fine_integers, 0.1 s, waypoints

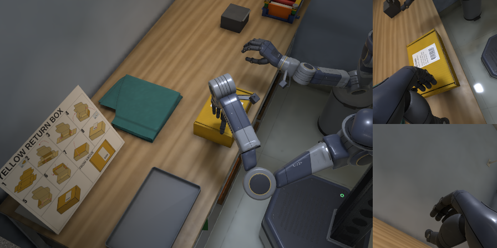R 538 -164 998, 88 -7 -47, 47 -4 88, 25, tips 15 27 124, 21 67 125, 4 67 126, -12 67 121, -27 69 109. L 492 179 969, -7 30 -95, -22 93 31, 70, tips 15 -4 124, 21 -90 126, 4 -89 125, -12 -90 122, -27 -90 109. Base. Camera 251 949 2008, 28 -54 -79, -90 -44 -1
53761,-16433,99776,16163,14798,8912,2522,1492,2665,12441,2064,6698,12503,434,6677,12570,-1197,6689,12121,-2750,6902,10897,49197,17916,96949,3606,-30482,-4798,7000,1462,-441,12437,2101,-8963,12553,382,-8920,12525,-1240,-8963,12175,-2744,-9037,10881,0,0,0

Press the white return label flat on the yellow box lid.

53621,-17223,100219,16158,14800,8906,2950,1492,2265,12441,2064,7098,12503,434,7077,12470,-1297,7189,12121,-2750,7402,10897,49105,19270,97379,3786,-30516,-4750,7447,1462,-41,12437,2100,-9363,12553,382,-9420,12525,-1240,-9463,12175,-2744,-9537,10681,-1,23,-4
